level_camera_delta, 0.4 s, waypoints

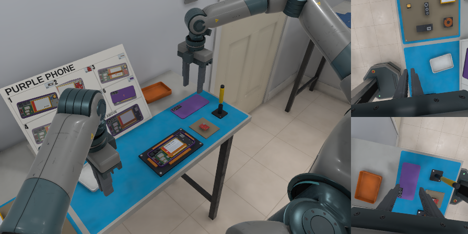R 71 593 864, 0 100 0, 72 0 -69, 61. L -172 570 382, 0 100 0, -70 0 71, 9. Base. Camera 1545, 0 66 75, 100 0 0

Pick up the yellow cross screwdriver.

R549446492500418499500 L500500500500500500501 B500500500
